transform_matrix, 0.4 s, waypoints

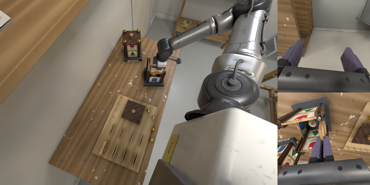R 263 -489 242, 0 -1 -100, -44 90 -1, 4. L 279 518 287, 0 0 -100, 0 100 0, 94. Base. Head -62 68. Camera 186 -50 862, 17 -33 -93, -89 -46 0
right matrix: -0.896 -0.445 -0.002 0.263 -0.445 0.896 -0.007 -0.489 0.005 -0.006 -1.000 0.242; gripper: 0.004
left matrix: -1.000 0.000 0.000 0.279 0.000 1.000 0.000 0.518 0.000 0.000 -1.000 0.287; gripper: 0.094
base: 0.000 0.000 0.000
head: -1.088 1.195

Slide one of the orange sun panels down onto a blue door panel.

right matrix: -0.896 -0.445 0.000 0.263 -0.445 0.896 -0.008 -0.488 0.004 -0.007 -1.000 0.193; gripper: 0.000
